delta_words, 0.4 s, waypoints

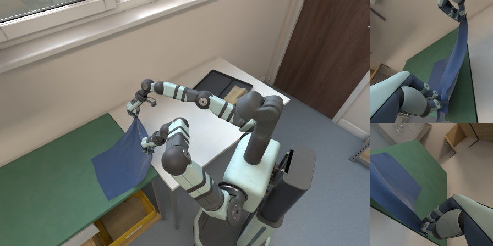R -281 902 828, -4 100 0, -91 -4 -41, 0, tips 11 32 105, 15 42 105, 2 39 105, -10 38 103. L -176 902 611, -3 100 1, 99 3 -12, 0, tips 11 -31 105, 18 -39 104, 5 -41 107, -11 -38 102. Base. Camera 1875, -1 76 65, 100 1 0

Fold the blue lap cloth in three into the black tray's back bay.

R right 15 up 54 away 4 tipnear 1 cw 8 tipleft 8t504520492i502487494m501496498r500500500 L left 23 up 56 away 6 tipaway 3 cw 6 tipleft 8t503480492i498509496m500508496r500500500 B500500500
